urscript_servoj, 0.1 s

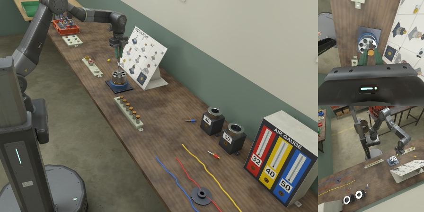R joints 63 47 56 0 77 -88, 284 -586 199, 0 0 -100, 42 -91 0, 19. Torso joints 493. Base. Camera -1176 -236 911, 74 -33 -58, -35 -93 8
servoj([1.1015, 0.8216, 0.9741, 0.0004, 1.3419, -1.5349])
rq_move(210)
set_torso([0.493])
set_base([0.000, 0.000, 0.0000])

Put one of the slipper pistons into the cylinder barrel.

servoj([1.1027, 0.8294, 0.9891, 0.0005, 1.3194, -1.5361])
rq_move(255)
set_base([0.000, 0.000, 0.0002])
